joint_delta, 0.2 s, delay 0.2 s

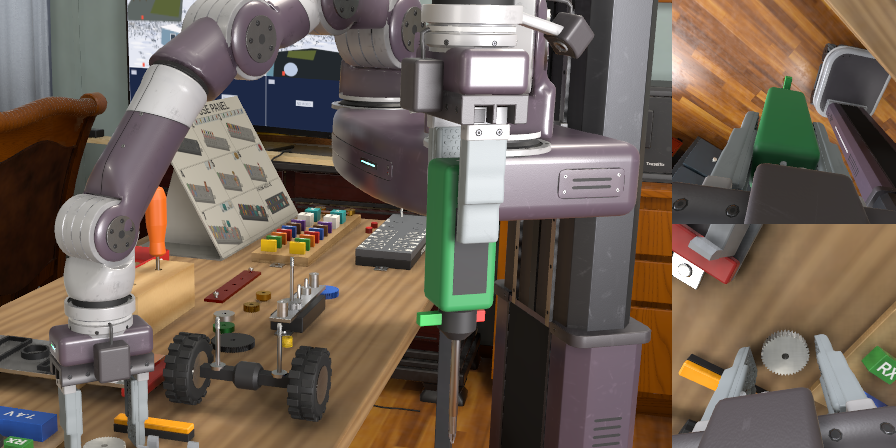R joints -40 75 20 45 0 40 -65, 452 142 19, 0 0 -100, 97 26 0, 56. L joints 63 0 26 114 0 40 -63, 197 460 314, 0 0 -100, 0 -100 0, 46. Torso joints 832. Base. Camera 463 1095 461, -25 -94 -22, -97 25 2

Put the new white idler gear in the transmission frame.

R500517495488500498500500 L500500499499500502500490 B500500500
